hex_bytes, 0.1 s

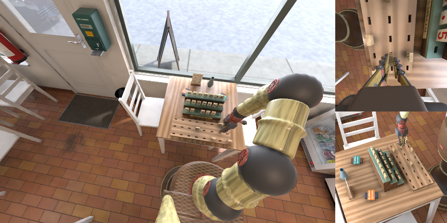R 441 927 374, -1 100 -1, 17 1 99, 11. Base. Camera 1757, 0 86 51, 100 0 0

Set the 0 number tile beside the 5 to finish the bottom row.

815886782800800800FFC800800800
